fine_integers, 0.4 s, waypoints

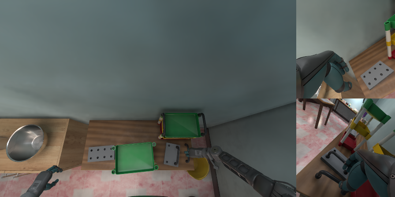R 158 -325 127, 1 0 -100, 4 100 0, 35, tips 15 22 125, 24 72 125, 6 72 125, -10 40 66. L 58 498 367, 0 0 -100, -100 0 0, 30, tips 15 -24 124, 24 -70 125, 6 -69 125, -10 -41 66. Base. Head 0 69. Camera 216 0 1144, 36 0 -93, 0 -100 0
15843,-32472,12726,595,31326,-6,3548,1460,2168,12452,2352,7220,12524,598,7213,12529,-1031,4034,6619,5846,49820,36736,22118,-22222,1,3017,1472,-2428,12415,2363,-6967,12542,618,-6922,12544,-996,-4059,6612,0,0,0,8,12000

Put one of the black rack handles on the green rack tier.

15877,-32498,7789,599,31415,130,3587,1469,2139,12456,2339,7237,12523,596,7229,12535,-1028,4026,6552,5840,49827,36743,22118,-22223,-1,3042,1452,-2451,12426,2359,-6962,12544,616,-6915,12547,-993,-4055,6571,0,25,0,-21,12000
